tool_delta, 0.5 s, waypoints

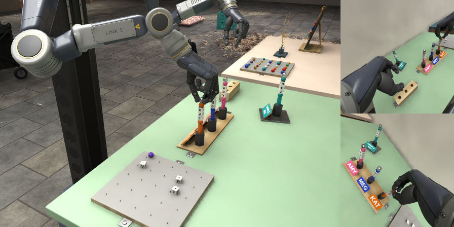R 86 340 738, 0 100 0, 99 0 -12, 3, tips 15 38 124, 25 55 125, 5 58 125, -10 40 60, -21 39 54. L 241 282 1130, -21 91 -36, -63 15 76, 18, tips 15 -23 124, 15 -71 126, 6 -43 74, -10 -40 66, -21 -39 59. Base. Camera 487, 0 47 88, 100 0 0

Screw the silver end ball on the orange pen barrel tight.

R501500500500499541497t503521491i497490496m500490495r500500499l500501497 L500500500500500500501t500500500i500501499m500500500r500500500l500500500 B500500500
